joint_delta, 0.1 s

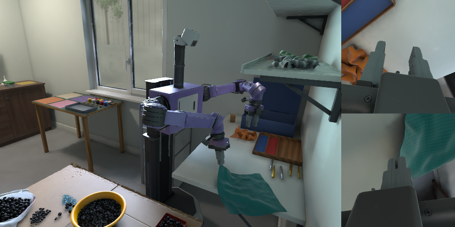R joints 110 45 67 125 -73 -86 15, 440 -122 86, 24 0 -97, 97 0 24, 2. L joints 107 61 86 116 -38 -118 63, 442 226 186, 0 0 -100, -55 -84 0, 37. Torso joints 691. Base. Camera 842 -967 651, -62 71 -33, 75 67 2

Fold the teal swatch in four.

R504484498499507498534503 L497499500501496504500500 B500500500
